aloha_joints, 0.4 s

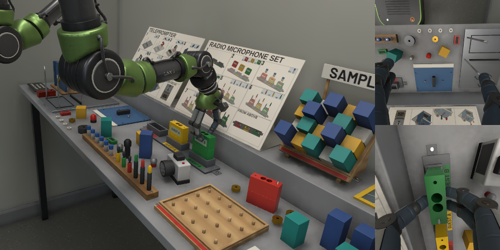R joints -13 5 89 -9 -58 -164, 542 -129 102, -5 0 -100, -100 1 5, 20, tips 0 -20 144, 12 18 146, -12 18 146. L joints 25 -13 135 -34 -98 -133, 330 401 272, 0 0 -100, 11 99 0, 126, tips 0 75 145, 12 -74 147, -12 -74 147. Torso joints 824. Base. Camera -111 -848 501, 59 73 -36, 79 -60 8
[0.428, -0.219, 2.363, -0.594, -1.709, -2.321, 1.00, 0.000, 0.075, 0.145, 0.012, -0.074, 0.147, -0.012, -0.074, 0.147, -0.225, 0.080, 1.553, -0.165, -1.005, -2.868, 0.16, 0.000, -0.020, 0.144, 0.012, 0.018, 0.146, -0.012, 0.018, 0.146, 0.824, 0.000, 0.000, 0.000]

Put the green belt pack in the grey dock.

[0.428, -0.219, 2.363, -0.594, -1.709, -2.320, 1.00, 0.000, 0.075, 0.145, 0.012, -0.074, 0.147, -0.012, -0.074, 0.147, -0.226, 0.084, 1.514, -0.169, -0.971, -2.861, 0.04, 0.000, -0.002, 0.138, 0.012, 0.002, 0.140, -0.012, 0.002, 0.140, 0.824, 0.000, 0.000, 0.000]
